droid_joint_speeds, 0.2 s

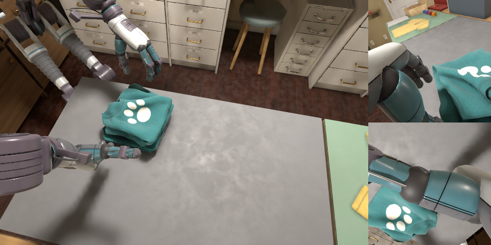R joints 114 49 -62 84 -67 104 -78, 752 -204 171, -45 83 -34, 15 -31 -94, 109, tips 154 1 39, 30 130 153, 6 130 155. L joints 143 38 -102 135 50 -87 122, 648 12 129, 22 -21 -95, -94 -30 -15, 72, tips 21 -12 153, 30 -104 154, 6 -104 154. Torso joints 279. Base. Camera 1096 -282 694, -32 38 -87, 76 65 0

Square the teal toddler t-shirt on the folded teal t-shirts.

[0.00, 0.00, 0.00, 0.01, 0.00, 0.00, 0.00, 0.08, 0.000, 0.000, 0.000, 0.000, 0.000, 0.000, 0.000, 0.000, 0.000, -0.13, 0.27, 0.06, -0.20, 0.16, 0.37, -0.25, 0.39, 0.000, 0.000, 0.000, 0.000, 0.000, 0.000, 0.000, 0.000, 0.000, 0.000, 0.000, 0.000, 0.00]
